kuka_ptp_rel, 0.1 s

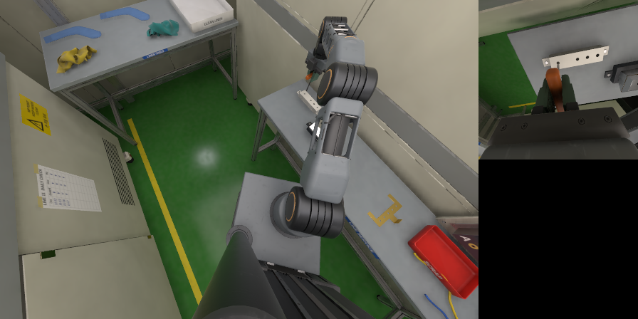R joints 0 56 50 -4 74 48, 670 -14 125, -1 -7 -100, -73 -68 6, 15. Torso joints 516. Base. Camera -5 179 667, 35 8 -93, 22 -98 0

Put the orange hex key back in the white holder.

PTP_REL {A1 0.02, A2 0.19, A3 -0.24, A4 -0.03, A5 0.18, A6 0.12}
GRIP(0.0)
